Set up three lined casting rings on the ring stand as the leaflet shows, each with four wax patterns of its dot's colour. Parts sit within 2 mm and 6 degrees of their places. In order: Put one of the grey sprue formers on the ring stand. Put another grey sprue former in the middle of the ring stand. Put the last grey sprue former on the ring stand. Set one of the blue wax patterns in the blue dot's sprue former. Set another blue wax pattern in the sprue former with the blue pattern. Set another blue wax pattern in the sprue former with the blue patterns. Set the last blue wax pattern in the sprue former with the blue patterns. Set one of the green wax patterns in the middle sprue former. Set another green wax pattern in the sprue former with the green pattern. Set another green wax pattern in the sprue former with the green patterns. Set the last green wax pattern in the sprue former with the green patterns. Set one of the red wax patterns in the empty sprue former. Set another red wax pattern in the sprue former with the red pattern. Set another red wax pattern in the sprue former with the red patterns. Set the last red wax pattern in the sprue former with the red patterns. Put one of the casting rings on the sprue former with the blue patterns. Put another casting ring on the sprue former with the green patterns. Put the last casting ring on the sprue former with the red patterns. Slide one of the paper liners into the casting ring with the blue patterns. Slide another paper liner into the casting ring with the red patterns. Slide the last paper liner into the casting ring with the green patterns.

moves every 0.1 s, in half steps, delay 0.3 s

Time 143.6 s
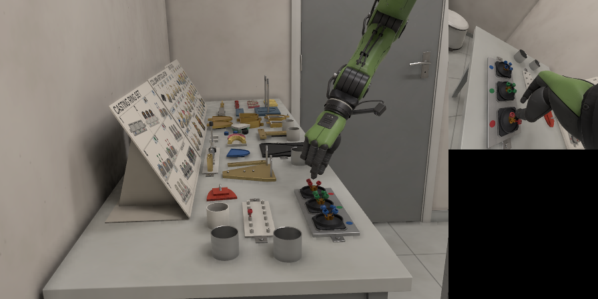C517 R543579469483598512432497427007t516531625i515563626m507543574r490540566e605501536

R402504450477554492500
R402510452477556490500
R404516456477554488500
R417532464479550486500
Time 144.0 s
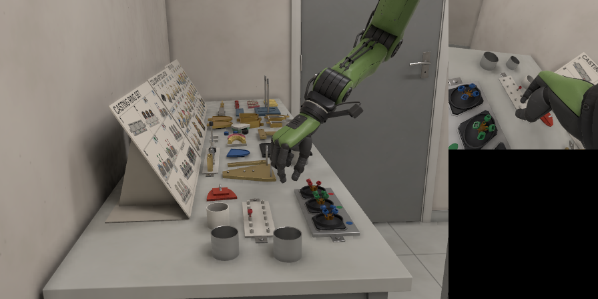C517 R524579457491600501409492460007t516531625i516563626m506544575r490540566e597514521

R438546474483542486500
R467548487491522491500
R488538499
R500520504500498500500
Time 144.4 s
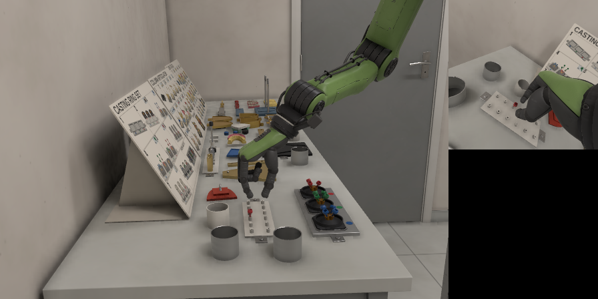C517 R507586448499599487400499497007t516531625i516563626m506544575r490540566e588522503

hold
R500500502
hold
Rt499505500i500495500
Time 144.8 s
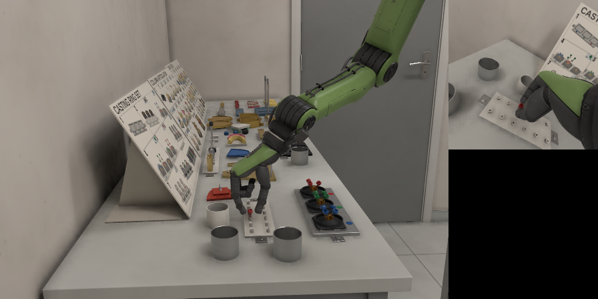C517 R506592448500599486400500499007t516531625i516563626m506544575r490540566e587523499

Rt499506500i500494500
Rt500506500i501494500
Rt500506500i501494500
Rt500503499i500497499
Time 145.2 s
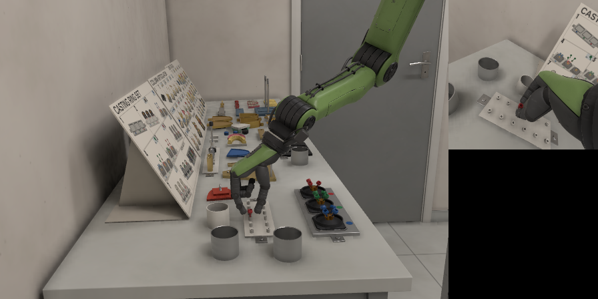C517 R506592448500599486400500499002t515534625i516559626m506544575r490540566e587523500

Rt501507497i501493497m500500498r500500499
R500496500i501492497m501500497r500500497
R502478500500500502500t501509497i502491497
R508460505499496506500m500500497r500500497
